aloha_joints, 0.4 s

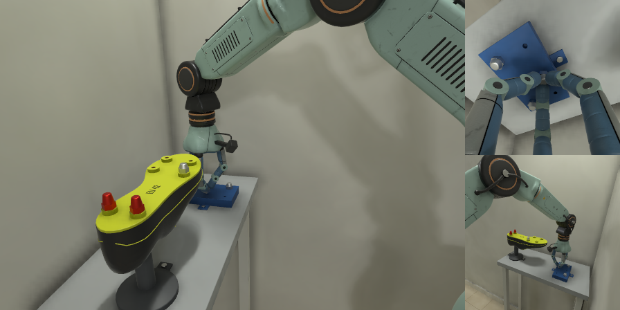R joints 35 35 76 7 60 -59, 469 -335 49, 0 0 -100, 93 36 0, 7, tips 0 -11 146, 11 7 146, -9 6 146. Torso joints 152. Base. Camera 349 329 368, 8 -94 -34, -100 -7 -3
[0.611, 0.606, 1.322, 0.126, 1.052, -1.033, 0.05, 0.000, -0.011, 0.146, 0.011, 0.007, 0.146, -0.009, 0.006, 0.146, 0.152, 0.000, 0.000, 0.000]

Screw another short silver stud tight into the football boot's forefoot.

[0.603, 0.521, 1.252, 0.119, 1.201, -1.476, 0.00, 0.000, -0.005, 0.144, 0.004, 0.002, 0.142, -0.003, 0.002, 0.143, 0.152, 0.000, 0.000, 0.000]
